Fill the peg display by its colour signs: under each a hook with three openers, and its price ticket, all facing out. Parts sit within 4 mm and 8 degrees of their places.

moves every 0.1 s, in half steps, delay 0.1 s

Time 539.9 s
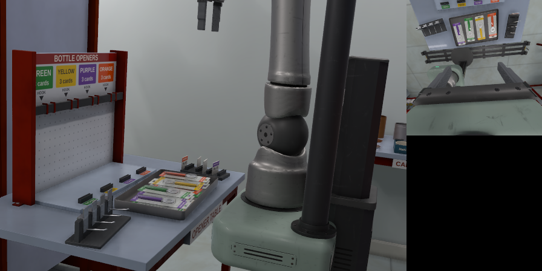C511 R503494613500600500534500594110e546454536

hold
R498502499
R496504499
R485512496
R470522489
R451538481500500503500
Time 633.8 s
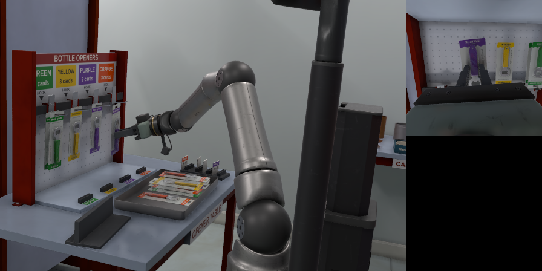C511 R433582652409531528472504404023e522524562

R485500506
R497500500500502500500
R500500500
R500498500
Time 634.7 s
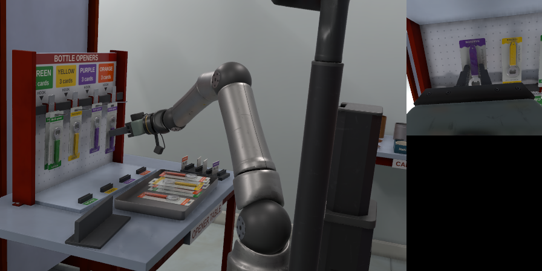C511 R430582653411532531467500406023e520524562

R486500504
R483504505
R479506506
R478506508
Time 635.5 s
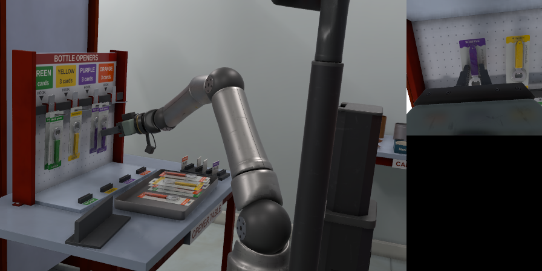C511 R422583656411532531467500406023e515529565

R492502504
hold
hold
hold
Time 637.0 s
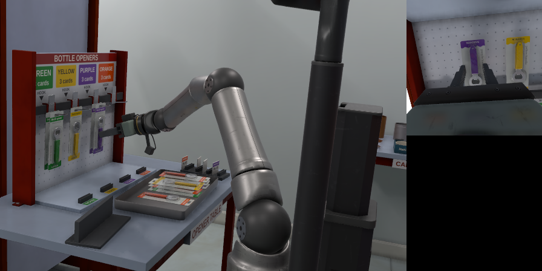C511 R424583655411532532467500406041e517528564

R563506469515484494500
R552512465533466488500
R544518458549448483500
R542526454560436479500
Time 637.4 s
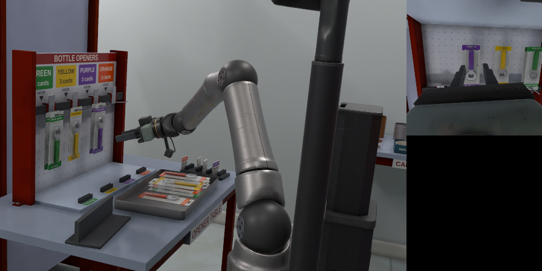C511 R438584648408532523481515403041e524523561

R546526450567430477500
R547530448571426475500
R550532450571424475500
R552534452571424475500
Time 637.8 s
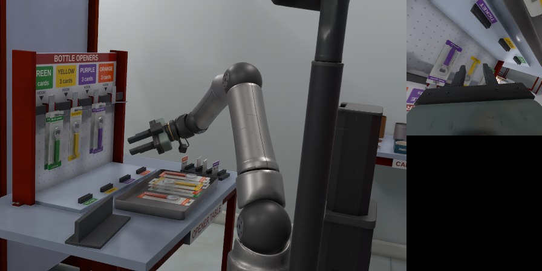C511 R448590637410544495533558426041e527524564

R552532455573426474500
R552530455573426474500
R554532459571424475500
R554532461571426475500
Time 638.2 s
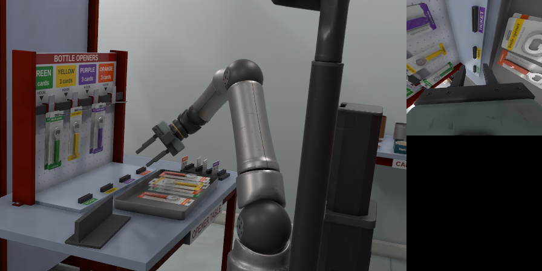C511 R460597627429568479570571494041e527521560

R553532463573426474500
R552528465571426475500
R554526469568428476500
R545522472562436478500
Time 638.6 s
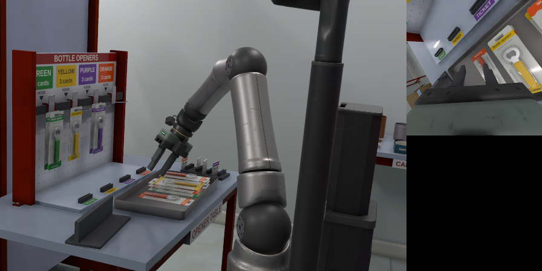C511 R472604619454588490562541567041e527513548

R536516478551448482500
R523510488531468487500
R511504493515484494500
R503504497507494498500
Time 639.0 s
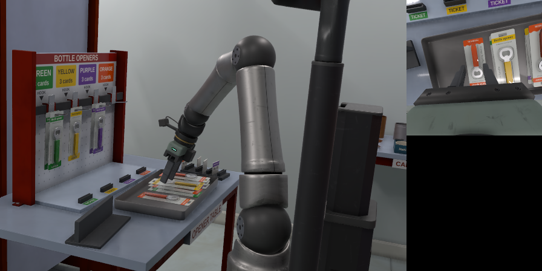C511 R480608614467594509534503594041e530507536

hold
hold
hold
hold
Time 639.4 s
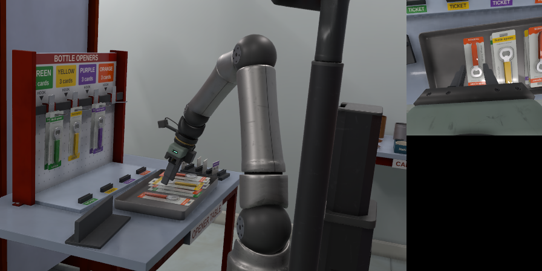C511 R480608613467594511531500595041e530507535

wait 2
R499504502
R497512503500498500500
R491526505
R487540507
R485548506
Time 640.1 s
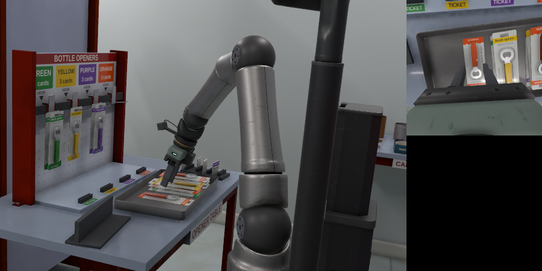C511 R479611614467594511530499595041e529508537

R487544507500498500500
R491530505
R495516503
R499506502
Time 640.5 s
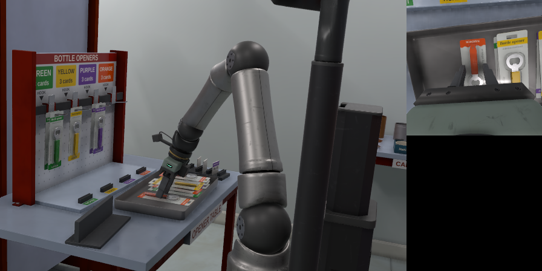C511 R476620615467594510529500596041e527511544

hold
hold
hold
R500500500500500500460
hold
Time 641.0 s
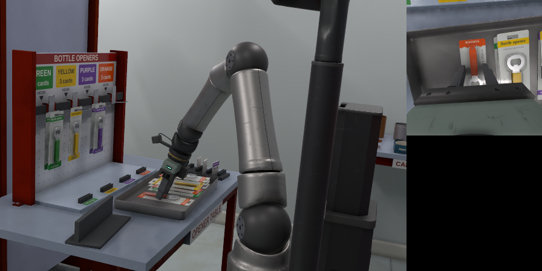C511 R476621616467594510529500596041e527511544

hold
hold
R500496500
R501488498
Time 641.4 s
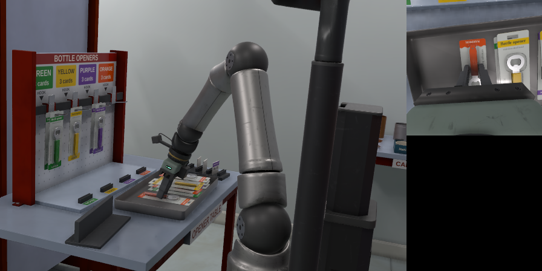C511 R476621616467594510529500596023e527511544

R500466500
R499436502
R498418506492508501500
R492414514481520505500
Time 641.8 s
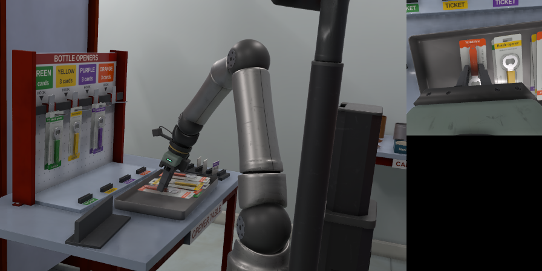C511 R476613616467594511529499596023e528509540

R482428529464536512500
R474452546447554519500
R467472560434566524500e493554595
R463478565429572525500e498564598
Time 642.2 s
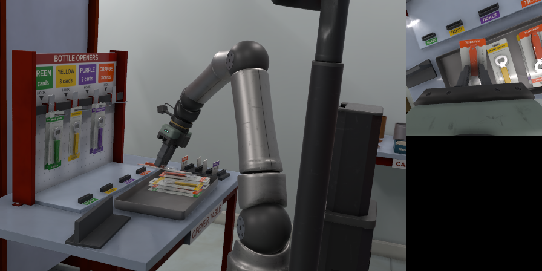C511 R473598620462593499548520585023e526512545

R462478570426576525500
R458480571427578526500
R461480574427578526500
R461478577427576526500
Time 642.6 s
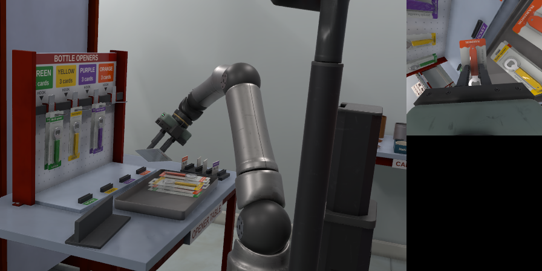C511 R464592637437574478573567516023e526526565

R462478580427576526500
R462478580426578528500
R464478584425578527500
R467480586426578525500
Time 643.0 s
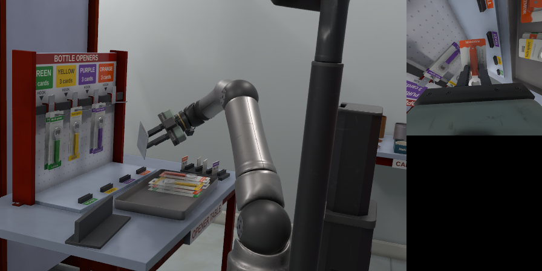C511 R457588652416552485552568448023e527537575

R464482586429578525500
R459484585433574523500
R459488577441562519500
R460492560457546515500
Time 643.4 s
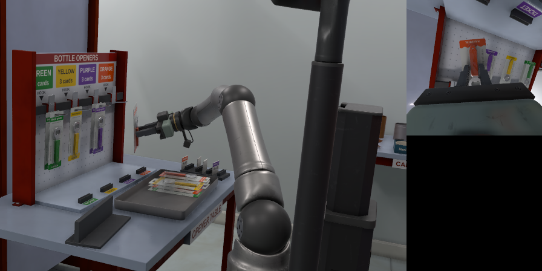C511 R447583672407533517490523403023e524540578

R469496539475530508500
R479500519490514502500
hold
R497502503
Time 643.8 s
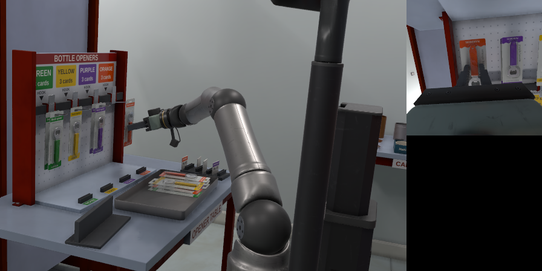C511 R441581681410532531467501406023e519543578

hold
hold
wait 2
R497500500
R492502501
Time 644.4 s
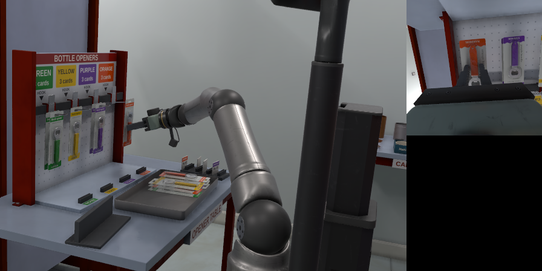C511 R440581682411532532467501406023e519543579

R487502503
R486502504
R485504506
R481504508
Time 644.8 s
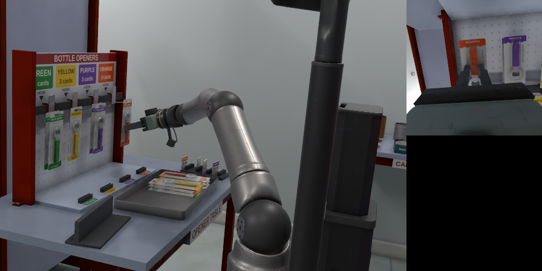C511 R438581682411532532467501406023e518545579

R477504507
R475504508
R474502510
R474504510
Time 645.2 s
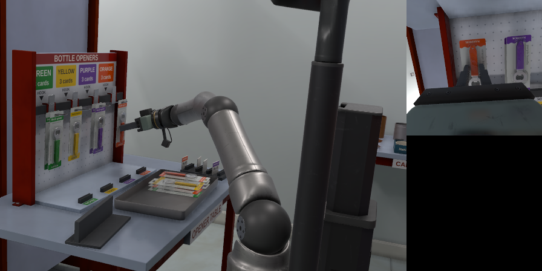C511 R433582684411532532467501406023e515549581

R475504508
R481502508
R485502506
R490502502
